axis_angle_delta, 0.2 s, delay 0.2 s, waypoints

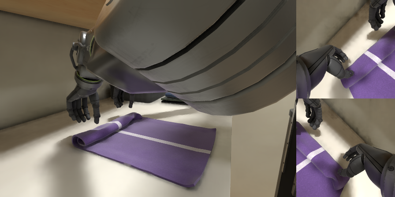R 439 18 66, -6 8 -99, 99 14 -5, 35, tips 12 15 104, 18 63 105, 3 63 105, -10 64 102, -23 65 92. L 442 174 65, -6 -8 -100, -98 18 5, 35, tips 13 -15 104, 18 -63 105, 4 -63 105, -11 -64 102, -23 -65 92. Base. Camera 98 481 220, 45 -86 -22, -89 -46 -1

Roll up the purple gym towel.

right position: 1.0 0.0 0.1; rotation: -0.20 -0.97 0.13 0.7; thumb: 0.0 0.0 0.0; index: 0.0 0.0 0.0; middle: 0.0 0.0 -0.1; little: 0.0 -0.1 0.1
left position: 1.1 0.0 0.0; rotation: -0.15 -0.96 0.23 0.2; gripper: 3.6; thumb: 0.0 0.0 0.0; index: 0.0 0.0 0.0; middle: 0.0 0.0 0.0; ring: 0.0 0.0 0.0; little: 0.0 0.0 0.0
base: -0.9 0.0 0.0
